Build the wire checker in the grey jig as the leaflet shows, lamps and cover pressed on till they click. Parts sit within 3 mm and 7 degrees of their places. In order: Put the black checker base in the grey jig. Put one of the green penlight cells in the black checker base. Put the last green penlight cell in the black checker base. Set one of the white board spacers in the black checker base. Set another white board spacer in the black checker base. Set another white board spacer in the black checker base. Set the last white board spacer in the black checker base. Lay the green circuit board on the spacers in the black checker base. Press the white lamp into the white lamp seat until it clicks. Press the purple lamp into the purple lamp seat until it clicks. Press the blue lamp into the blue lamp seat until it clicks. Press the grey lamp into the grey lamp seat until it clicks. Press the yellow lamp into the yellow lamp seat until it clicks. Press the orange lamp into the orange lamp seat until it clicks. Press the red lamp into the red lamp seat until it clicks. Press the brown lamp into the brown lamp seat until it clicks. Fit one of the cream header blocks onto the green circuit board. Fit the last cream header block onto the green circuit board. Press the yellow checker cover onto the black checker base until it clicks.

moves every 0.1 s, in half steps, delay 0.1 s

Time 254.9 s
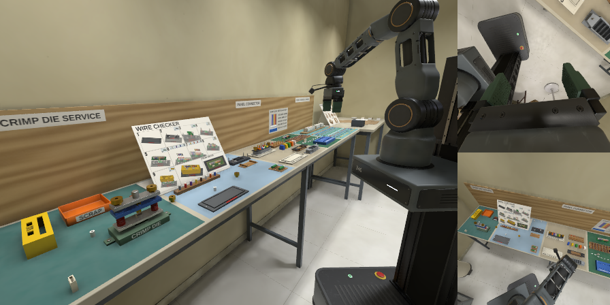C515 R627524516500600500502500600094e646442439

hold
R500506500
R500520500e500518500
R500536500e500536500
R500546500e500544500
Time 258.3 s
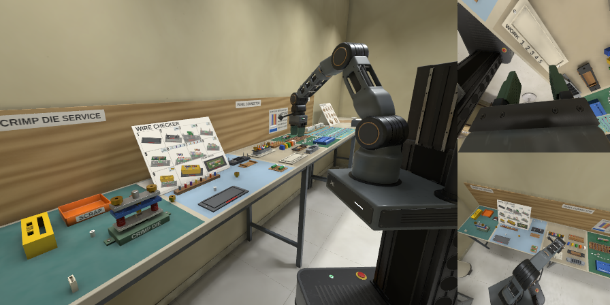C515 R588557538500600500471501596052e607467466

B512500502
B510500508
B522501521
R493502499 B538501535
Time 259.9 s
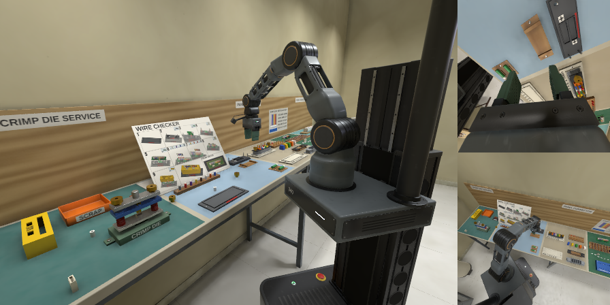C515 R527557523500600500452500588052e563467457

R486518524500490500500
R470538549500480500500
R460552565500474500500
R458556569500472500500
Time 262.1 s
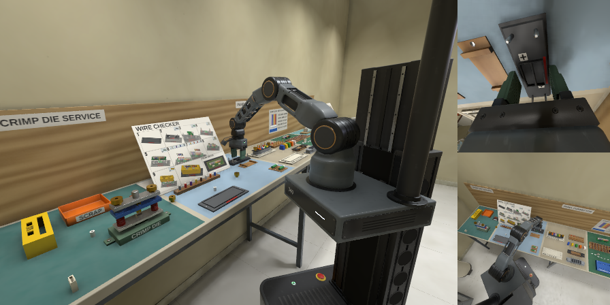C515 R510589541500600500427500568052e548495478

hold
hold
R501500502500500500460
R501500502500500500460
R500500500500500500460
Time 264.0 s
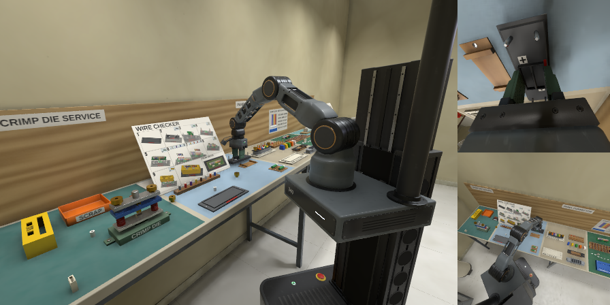C515 R511585539500600500433500574037e549490476

R509450473500536500500
R511450471500536500500
R509452470499536498500
R506454469499536498500
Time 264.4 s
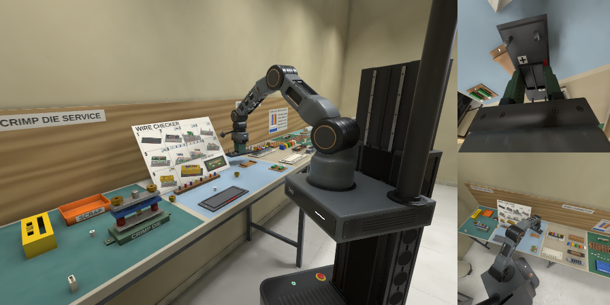C515 R513574533500600500455500590037e552481469

R502458470500536500500
R500462467500536500500
R497468464500536500500
R493474462500536500500
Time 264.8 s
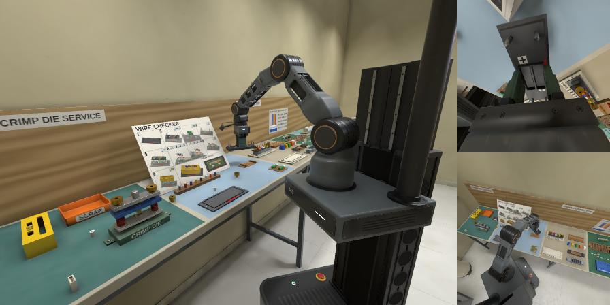C515 R513565526501600500482500598037e555474462

R488478461498536501500
R483482460498536501500
R481488456500536500500
R476494453500536500500
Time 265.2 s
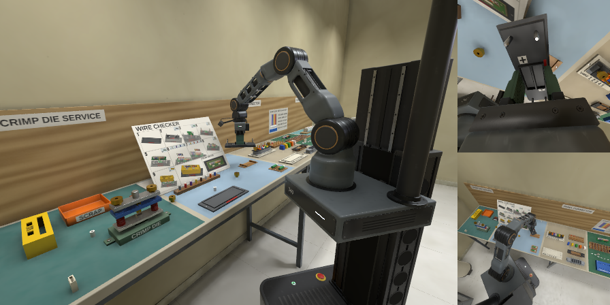C515 R510561517500600500510500599037e555470456

R474498451500538500500
R473498450500538500500
R473498450500536500500
R472500451498536501500
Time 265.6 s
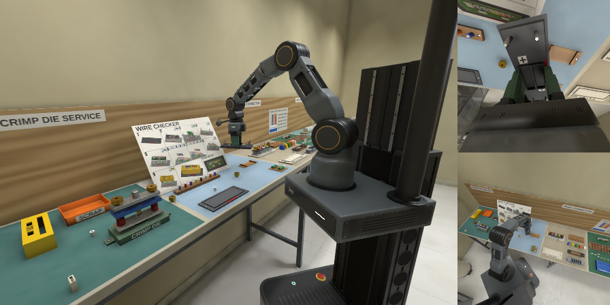C515 R505560506500600500538500592037e554467451

R472502451498536501500
R472500451500536500500
R473498450500536500500
R472498451500536500500
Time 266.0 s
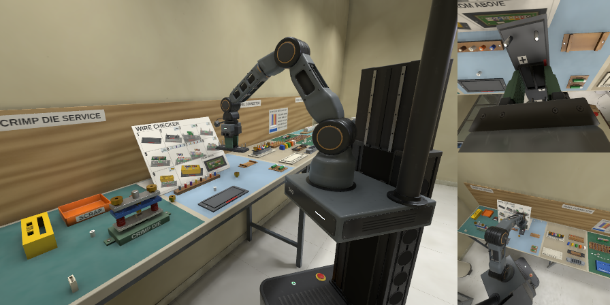C515 R499560495500600500562500578037e553466446

R472500451498538501500
R472500451498538501500
R473500450500536500500
R473500450500536500500
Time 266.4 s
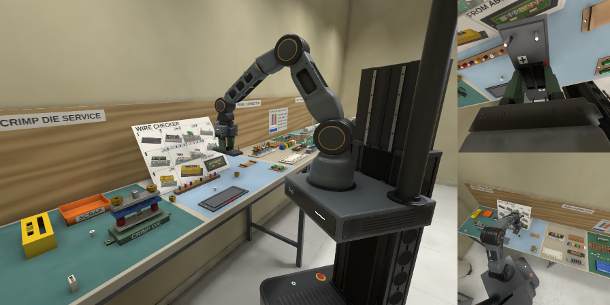C515 R492560484500600500582500557037e551465442

R472500451500536500500
R472500451500536500500
R472500451498536501500
R473498450498536501500
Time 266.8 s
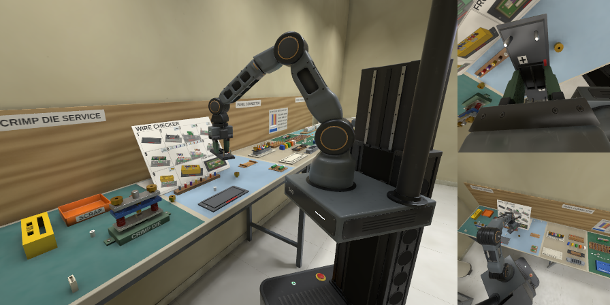C515 R486560473501600500595499532037e549465438

R472498451500538500500
R472500451500538500500
R472502451500536500500
R474502454500536500500
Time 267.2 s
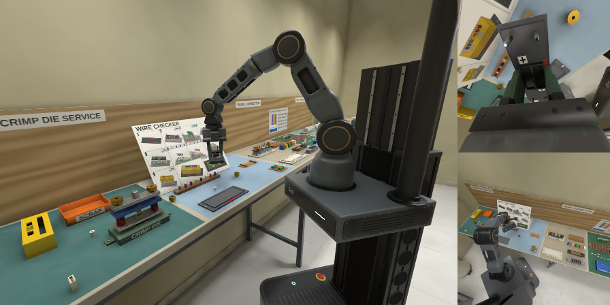C515 R480561462501600500600499504037e547465434

R475504456498536501500
R478508459500536503500
R479514460501538502500
R481522459500538500500
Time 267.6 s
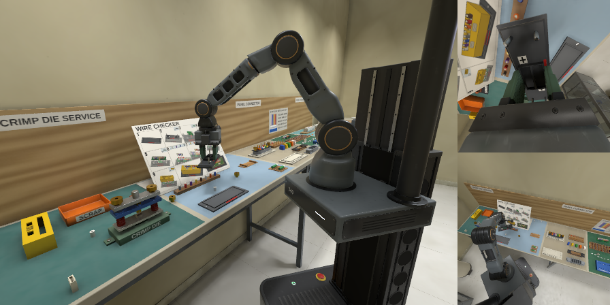C515 R475562452500600500597500476037e544467431

R479530460500536500500
R482538464498536501500
R485544468498536501500
R489546473500536500500
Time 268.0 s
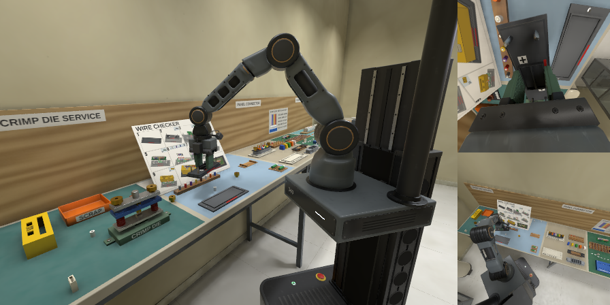C515 R471568444500600500588500453037e539469429

R490544477500534500500
R492538483500522500500
R497530492500510500500
R500516497
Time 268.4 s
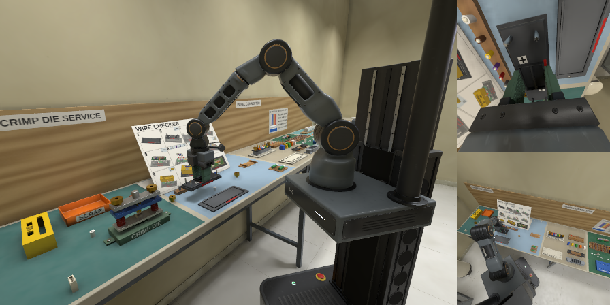C515 R469579439501600500574500433037e533474428

hold
hold
hold
R500502500
R500504500
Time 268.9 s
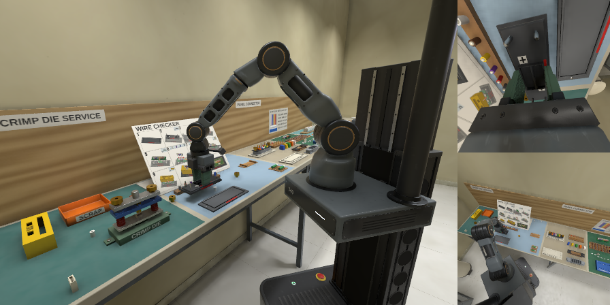C515 R469580439500600500574500433037e532474428

R500504500
hold
R500500500
hold
hold
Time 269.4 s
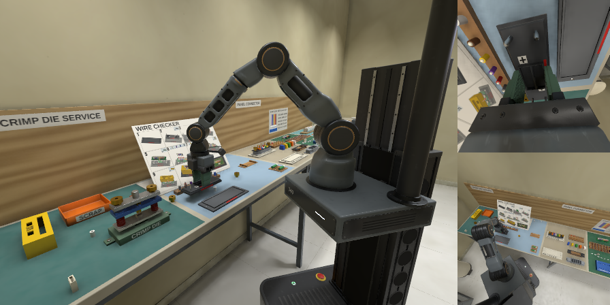C515 R469581439500600500574500433037e532475428

R525500490
R553502476
R571504467
R575510466
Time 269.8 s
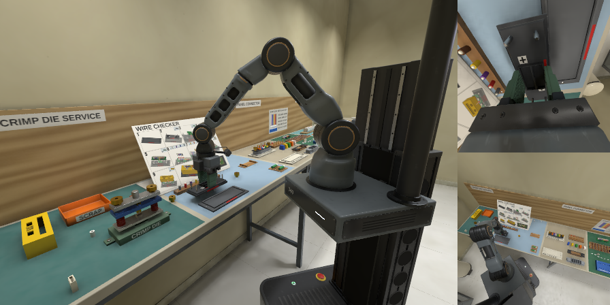C515 R479582435500600500574500433037e537470426

R567516472500502500500
R551520478
R527522489
R508518497
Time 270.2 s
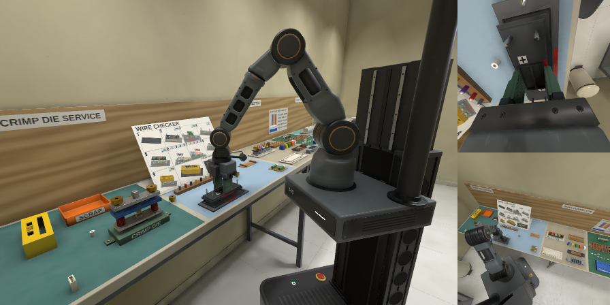C515 R490586430500600501573500432037e541467424

R500514500
R500510500
R500506500500500500500
R498502501500500500511
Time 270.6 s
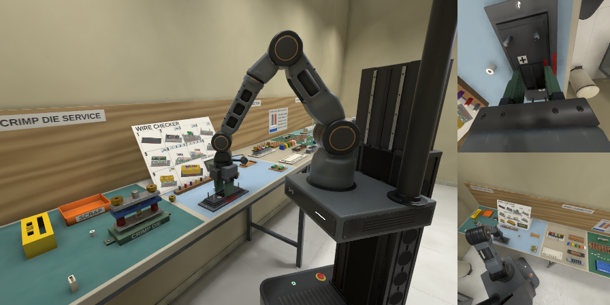C515 R490588430500600500574500432037e540468424

hold
hold
R500502500
hold
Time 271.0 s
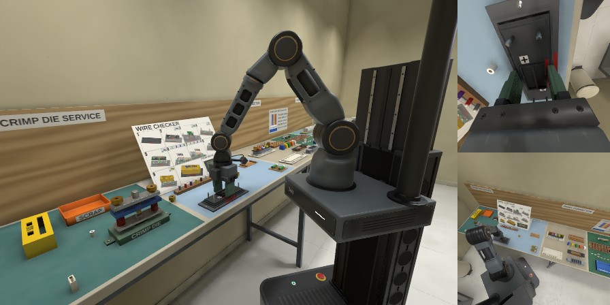C515 R490588430500600500573500432047e540468425

hold
R502494499
R503484500500498500513
R511466514500486500500
R523454530500476500500
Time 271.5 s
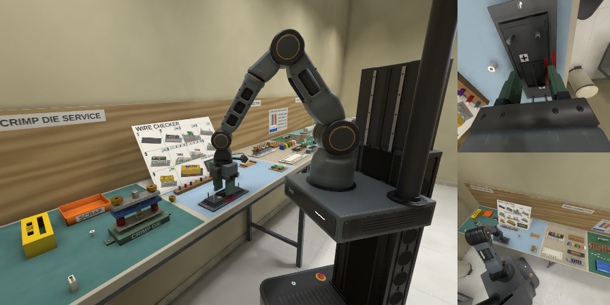C515 R491584431500600500576500436048e543466425

R536454543500470500500
R541464549500466500500
R545476554500464500500
R547486557502464499500
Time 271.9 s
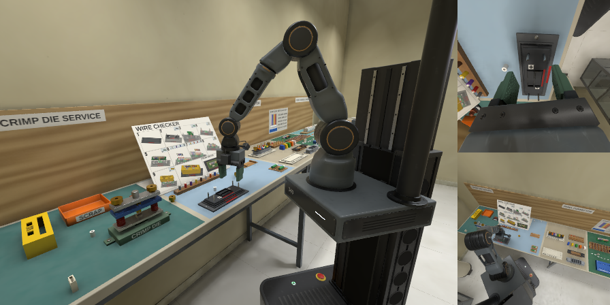C515 R500576442500600500590500457060e554461428

R553494560502466499500
R555500564502466499500
R554500565500464500500
R554500565500464500500
